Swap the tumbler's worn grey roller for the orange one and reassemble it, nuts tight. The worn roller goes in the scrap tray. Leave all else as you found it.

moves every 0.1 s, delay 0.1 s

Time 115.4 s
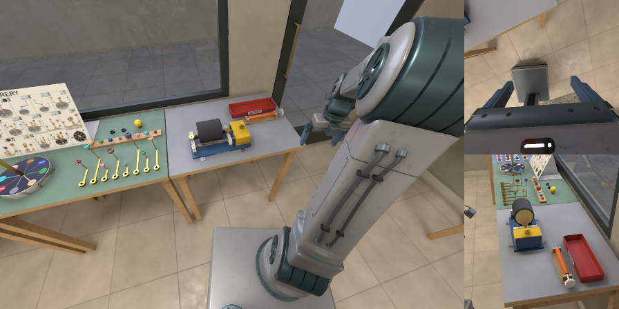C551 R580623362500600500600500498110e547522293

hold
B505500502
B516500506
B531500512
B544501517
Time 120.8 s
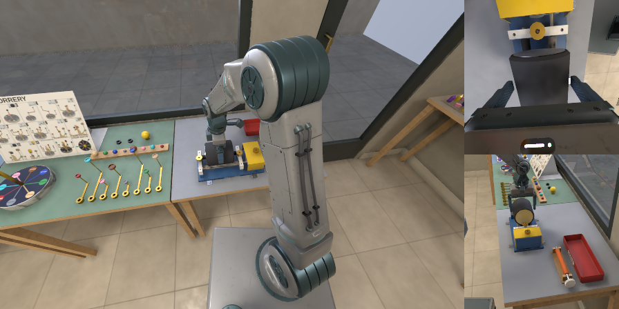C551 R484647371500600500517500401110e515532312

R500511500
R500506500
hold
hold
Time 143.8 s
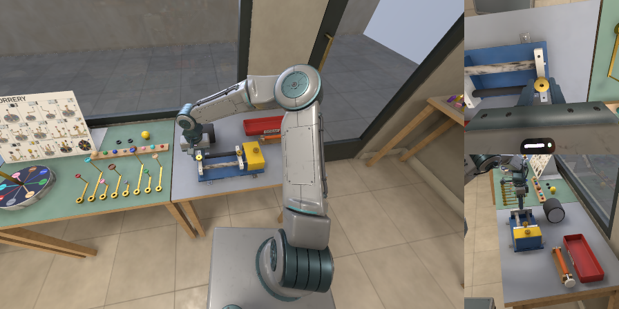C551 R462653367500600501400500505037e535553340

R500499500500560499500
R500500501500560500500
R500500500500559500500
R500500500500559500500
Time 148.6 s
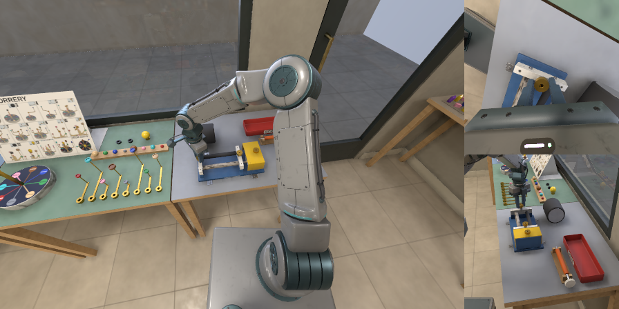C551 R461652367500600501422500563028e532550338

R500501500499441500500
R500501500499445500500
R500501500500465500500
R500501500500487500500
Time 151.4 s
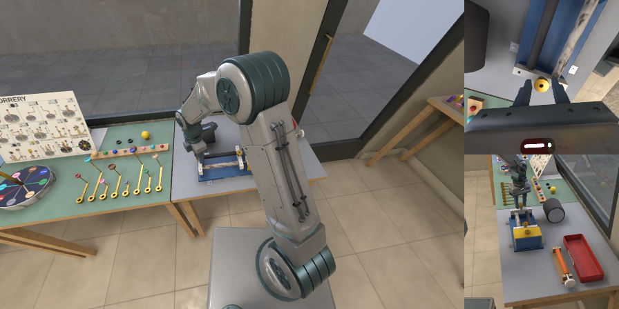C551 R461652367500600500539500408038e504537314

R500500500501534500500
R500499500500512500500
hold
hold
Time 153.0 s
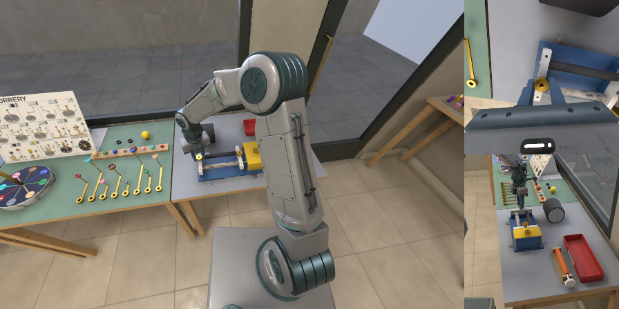C551 R461652367501600500578499563027e519541326

R500500500499441501500
R500500500499441500500
R500500500500441500500
R500500499499441501500
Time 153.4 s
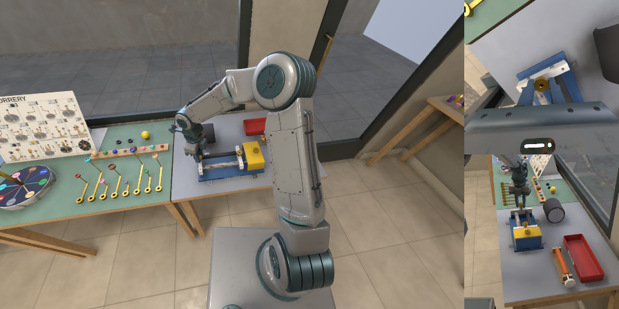C551 R461652367501600500500500600027e525544331

R500500499499441501500
R500500499499441500500e517515516
R500500499499441500500
R500500499499441501500
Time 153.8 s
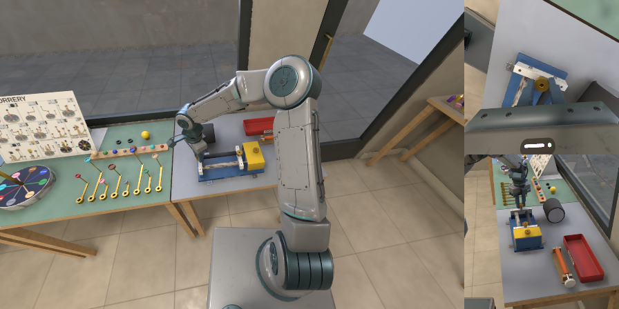C551 R462652367501600500422500563027e532550338

R500499499499441500500
R500498499500445500500
R500499500500466500500
R500500500500488500500
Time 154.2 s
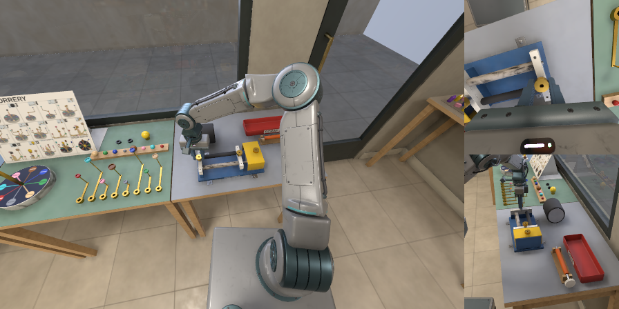C551 R461652367500600500401500486026e537556342

hold
hold
R500494500500510500500
R499488498500521500500e499490493
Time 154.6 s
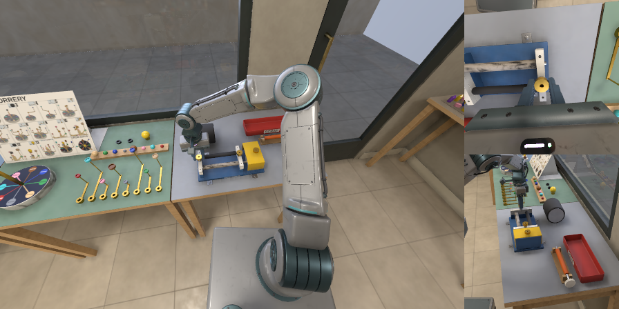C551 R461652367501600500401501483026e537555342

R493487486500531500500
R485491474500537500500
R478501463500539500500
R476514459500540500500
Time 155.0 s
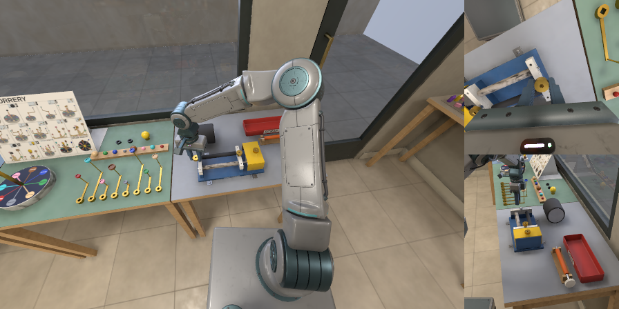C551 R457648359500600500405500531026e530547335

R479529464500540500500
R484539472500540500500
R490542482500540500500e468510500
R495538491500539500500
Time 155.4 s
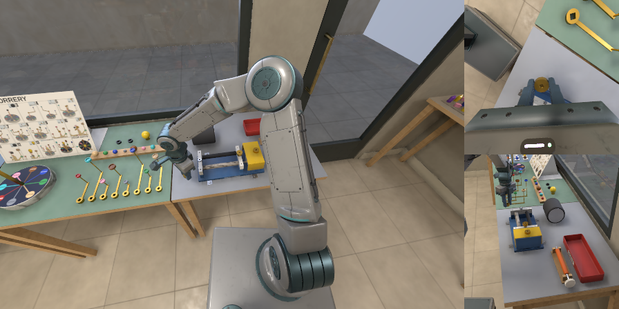C551 R448661345500600500439500580026e515548333

R499527497500533500500
R500516499500526500500
R501509500500514500500
R501506500500505500500
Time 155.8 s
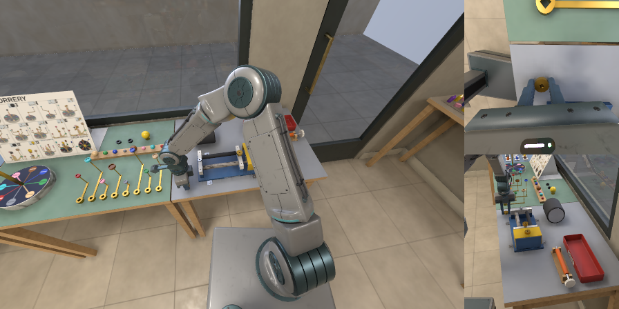C551 R448672343500600500480500598026e508550332

hold
hold
R500500500500500500500
hold
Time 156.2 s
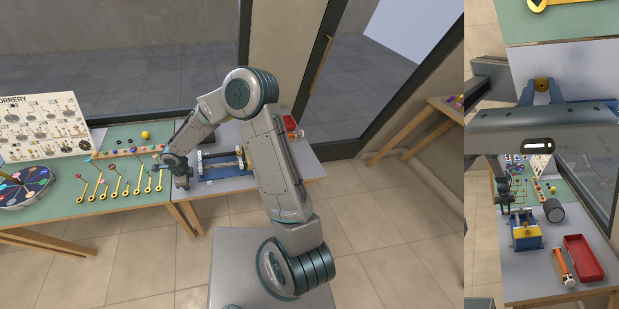C551 R448672343500600500482500598026e508550332

hold
hold
R500500500500500500516
hold
hold
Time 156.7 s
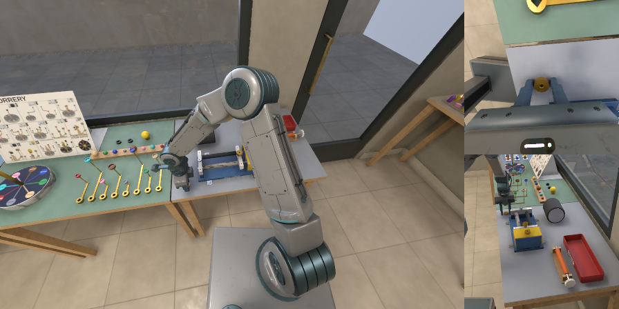C551 R447672343500600500482500598042e508550332

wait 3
R501498500
R501496500500499499500
R501491500
R500485501500502500500
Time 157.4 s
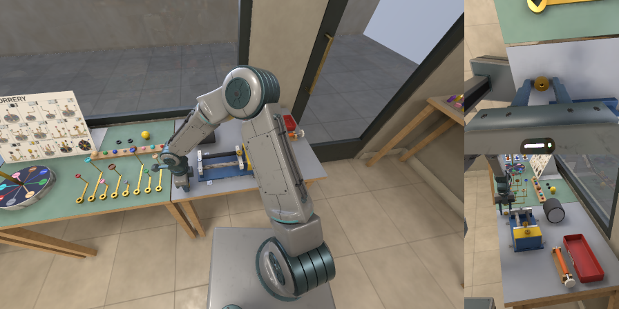C551 R448671343501600500482500598042e508549331

R501478503500513500500
R503472505500525500500
R506469511500537500500
R510469517500545500500
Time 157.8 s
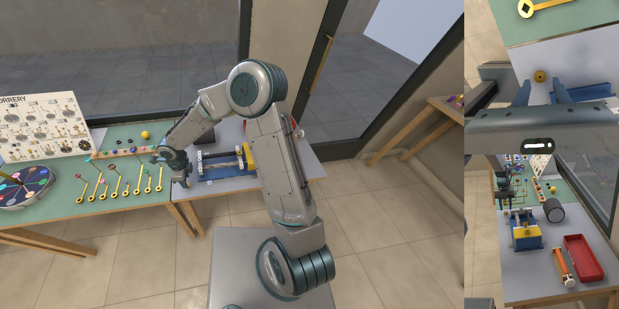C551 R449660345500600500508500600042e512542325

R513473523500548500500
R515477527500549500500
R517483531500549500500
R518490532500548499500
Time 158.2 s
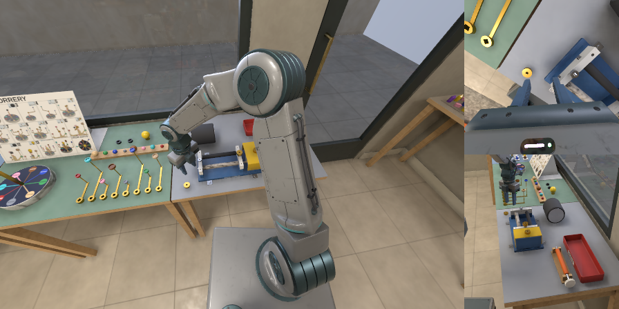C551 R454649356500600500573500568042e514537319

R516501530500541499500
R513511525501531500500
R509518514501517500500e498509511
R503520504
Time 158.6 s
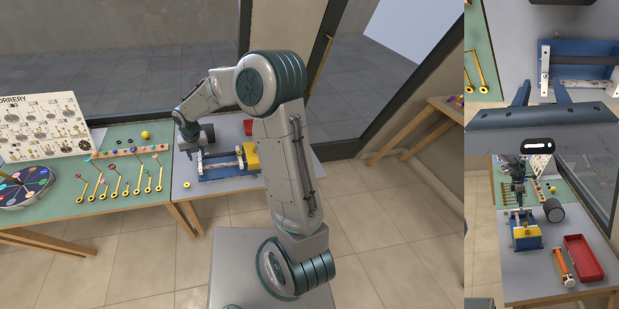C551 R461651367500600500598500520042e513539322

R501517500
R500512500500500500500
R500508500
R500505500
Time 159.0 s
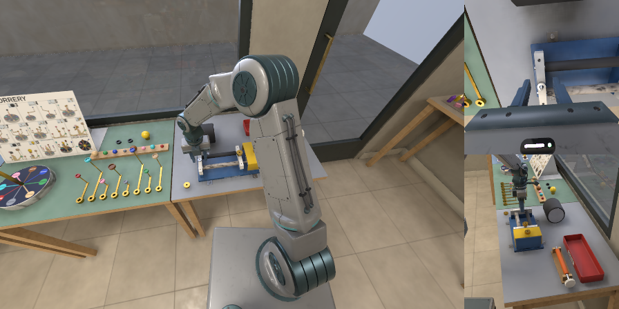C551 R461657368500600500598500518042e512542325

hold
R500501500
hold
hold
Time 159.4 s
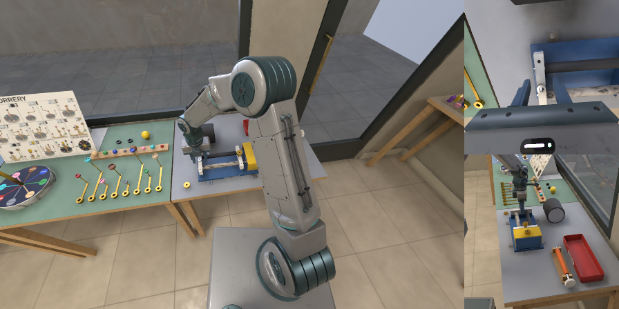C551 R461659368500600500598500518042e512542325

R500500499500500500460
R500500499500500500460
R500500500500500500460
hold
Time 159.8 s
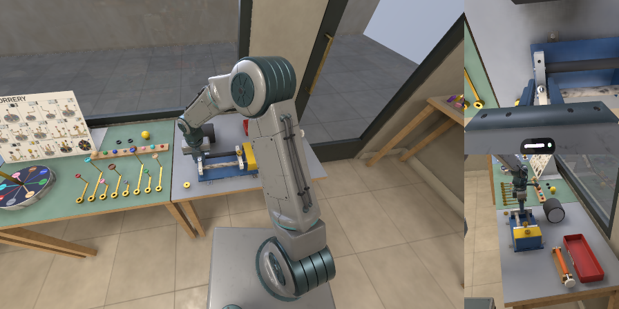C551 R461659368500600500598500518016e512542325

R500498500
R500493500
R500486500
R500478500
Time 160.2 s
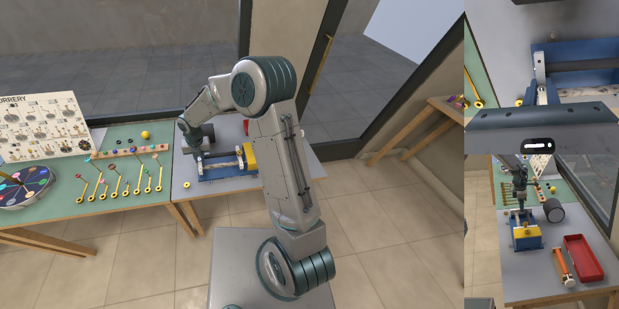C551 R461657368500600500598500518016e513541324

R498473501
R487481509
R475494517
R470511520
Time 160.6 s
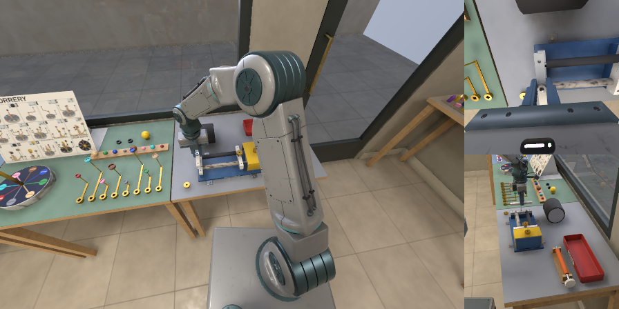C551 R457648370500600500598500518016e511541324

R471523519
R475531516
R480536513
R488535508
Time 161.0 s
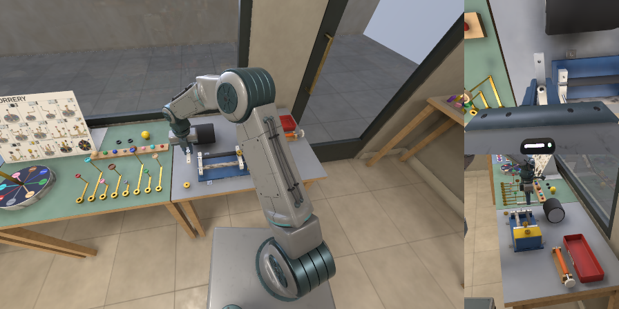C551 R445658378501600499598499518016e501554332

R494531504
R498523501
R500515500
R501509500
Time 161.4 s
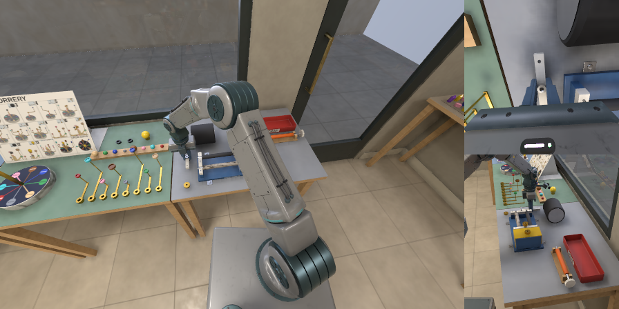C551 R443671380500600500598500518016e498560335

R500506500
R500504500
hold
hold
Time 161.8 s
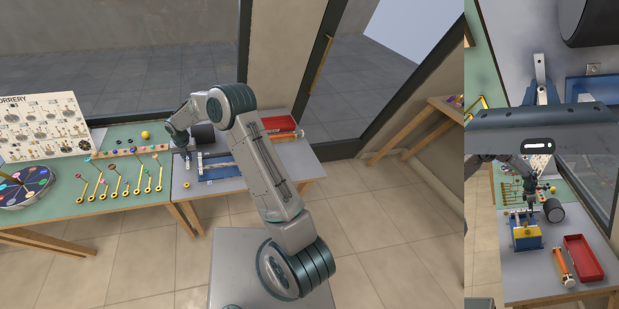C551 R443672380500600500598500518016e497561336

R500500500
hold
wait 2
R500500500500500500527
hold
